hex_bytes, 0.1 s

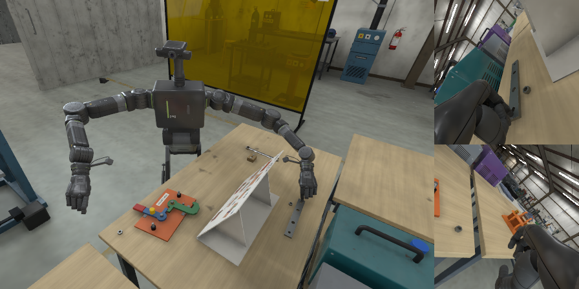R -466 722 579, -3 93 -38, 40 -33 -85, 21, tips 16 22 107, 17 72 108, 6 44 74, -10 40 66, -21 39 60. L 458 799 757, 8 93 -35, 29 32 90, 0, tips 21 -44 81, 17 -46 124, 6 -43 74, -10 -40 66, -22 -39 60. Base. Camera 818, 3 56 83, 100 -6 0

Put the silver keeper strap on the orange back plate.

800800800800800800C8F8008008008008008008008008008008008008008008007E98407EF800800800FFF800800800800800800800800800800800800800800800800800800
